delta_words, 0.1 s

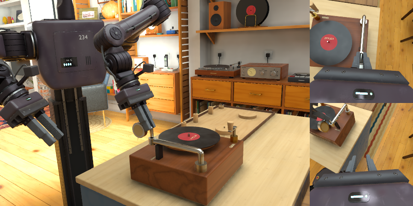R -259 232 629, 64 77 -8, -13 0 -99, 30. L -29 256 755, 40 87 -29, -58 0 -81, 9. Base. Camera 1202, -1 24 97, 100 5 0

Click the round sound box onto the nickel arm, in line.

R right 0 L down 5 close 9 B500500500
